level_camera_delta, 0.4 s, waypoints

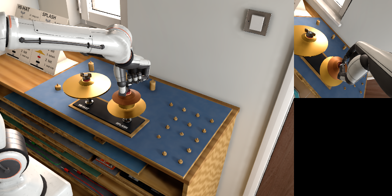R -62 579 869, 0 100 2, 30 -2 95, 4, tips 25 47 154, 26 84 156, 9 61 101, -14 57 90, -30 56 81. Base. Camera 752, 1 58 82, 100 -2 0

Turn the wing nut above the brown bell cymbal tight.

R499498499501546499498t500502500i500498500m500501493r500501494l500502495
